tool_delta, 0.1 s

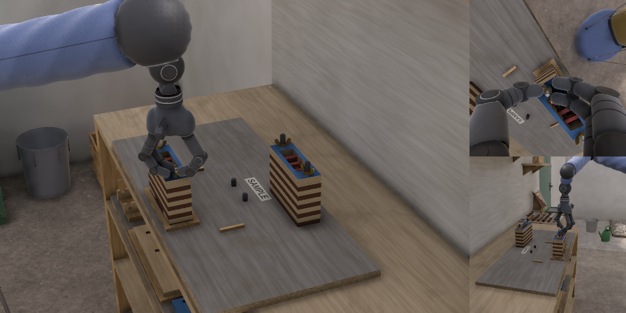R -161 870 1561, 0 100 1, -96 0 30, 12, tips 0 -18 158, 15 16 160, -15 17 160. Base. Camera 1025, -1 47 88, 100 3 0

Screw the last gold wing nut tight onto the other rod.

R500502500500500520499t500501500i500501500m500500499 B500500500
